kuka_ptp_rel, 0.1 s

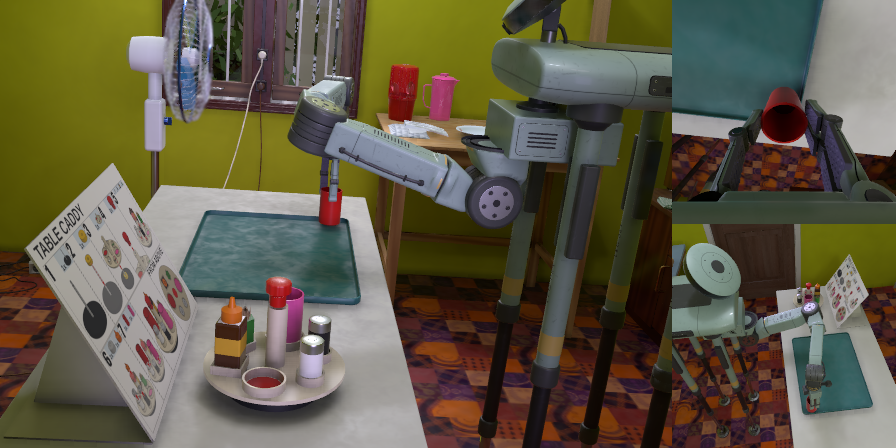R joints -4 107 84 106 71 91 -111, 517 -372 894, 0 0 -100, 13 -99 0, 52. Torso joints 592. Base. Camera 606 1415 1401, -6 -95 -31, -100 4 7

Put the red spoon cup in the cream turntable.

PTP_REL {A1 -2.30, A2 1.09, A3 -1.69, A4 0.48, A5 -1.57, A6 0.96, A7 -0.76}
GRIP(42.6)
